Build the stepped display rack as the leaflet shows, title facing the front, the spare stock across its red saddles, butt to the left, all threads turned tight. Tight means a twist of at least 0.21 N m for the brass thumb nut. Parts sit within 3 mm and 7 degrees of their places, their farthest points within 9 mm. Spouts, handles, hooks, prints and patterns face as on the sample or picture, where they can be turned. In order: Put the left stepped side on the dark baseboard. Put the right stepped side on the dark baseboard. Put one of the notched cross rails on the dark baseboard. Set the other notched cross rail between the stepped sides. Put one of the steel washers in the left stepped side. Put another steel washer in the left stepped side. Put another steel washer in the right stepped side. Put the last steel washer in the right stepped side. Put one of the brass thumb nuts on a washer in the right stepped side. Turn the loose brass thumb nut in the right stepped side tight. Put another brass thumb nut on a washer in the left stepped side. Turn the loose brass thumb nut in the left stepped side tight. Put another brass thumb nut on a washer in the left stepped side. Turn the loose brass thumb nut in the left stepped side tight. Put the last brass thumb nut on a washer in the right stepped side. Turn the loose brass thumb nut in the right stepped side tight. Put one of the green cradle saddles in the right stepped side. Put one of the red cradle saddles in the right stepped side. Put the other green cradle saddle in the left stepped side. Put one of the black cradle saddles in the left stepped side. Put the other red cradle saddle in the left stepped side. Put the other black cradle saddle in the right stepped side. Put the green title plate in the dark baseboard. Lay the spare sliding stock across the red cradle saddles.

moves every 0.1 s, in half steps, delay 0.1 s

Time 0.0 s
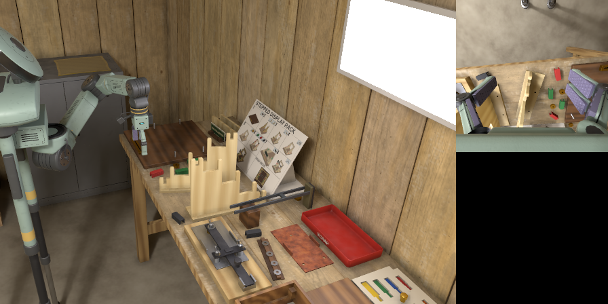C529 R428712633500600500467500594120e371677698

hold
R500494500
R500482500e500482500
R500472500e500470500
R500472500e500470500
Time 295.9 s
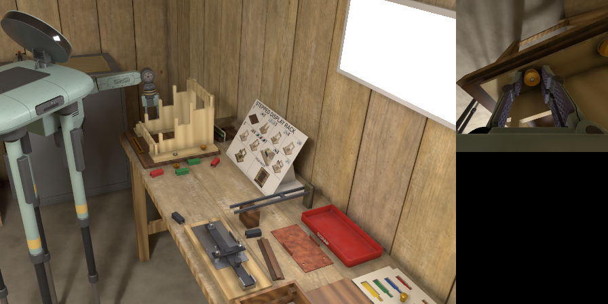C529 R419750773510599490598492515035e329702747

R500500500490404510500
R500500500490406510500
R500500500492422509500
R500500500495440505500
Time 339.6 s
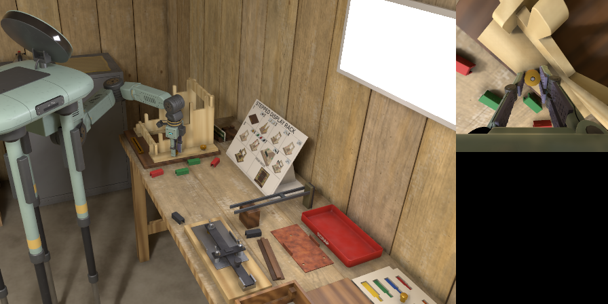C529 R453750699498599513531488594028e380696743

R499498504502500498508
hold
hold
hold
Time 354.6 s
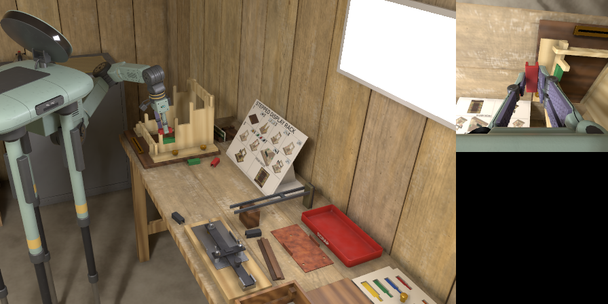C529 R445713686514599507452501588021e372677739

R543468587502506500500
R544478591502506500500
R543488587500506498500
R539496578
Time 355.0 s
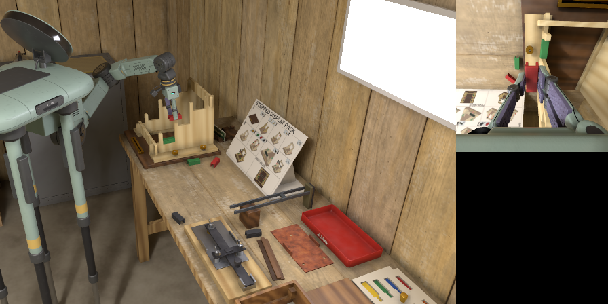C529 R454706704513599506456500590021e372679740

R529504557502502498500
R519506537
R509506516
hold
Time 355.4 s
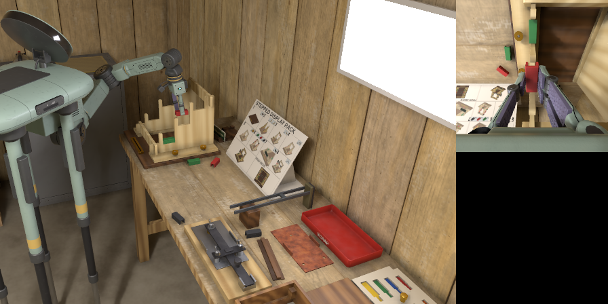C529 R459707716514599506458500591021e372681741

hold
R500500500
R502500500
R507502504
R513506505500502500500
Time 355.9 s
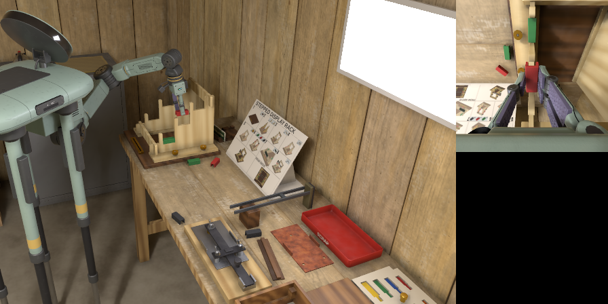C529 R460707716515599507458500591021e372681741

R510510502
R504516501
R500528500
R500540500
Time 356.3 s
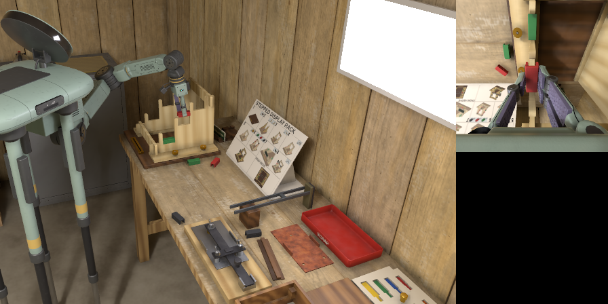C529 R461709716514599507458500591021e374682741

R500544500
R500544500
R500538500
R500530500
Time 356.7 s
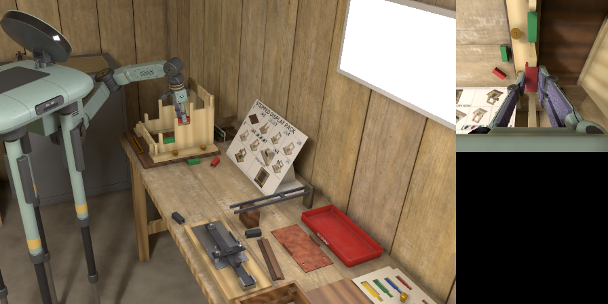C529 R461717716515599507458500591021e372686743

hold
R500510502
hold
hold
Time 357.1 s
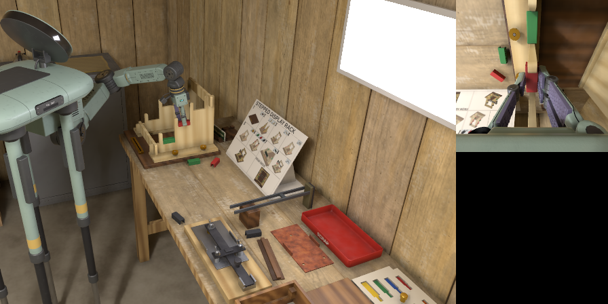C529 R461721716515599507458500591021e372688743

R500514500
R500524500
R500526500
R500522500
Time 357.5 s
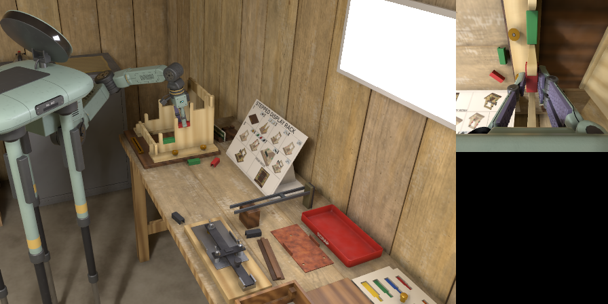C529 R461723716515599507458500591021e372689744

R500520500
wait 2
R500512500500500502511
R500506500
R500504500
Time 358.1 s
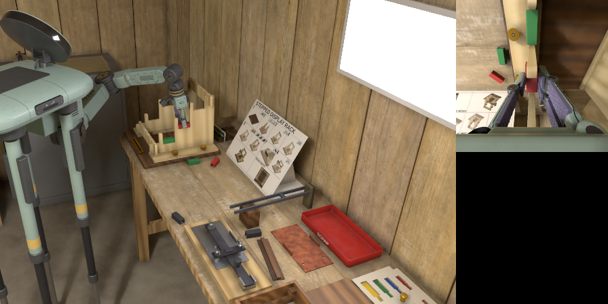C529 R461723716515599507458500591021e372689744

hold
hold
hold
hold
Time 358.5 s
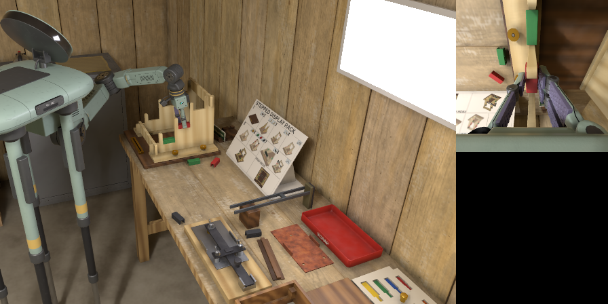C529 R461724716515599507458500591026e372689744

hold
hold
hold
R500486500
R498470498
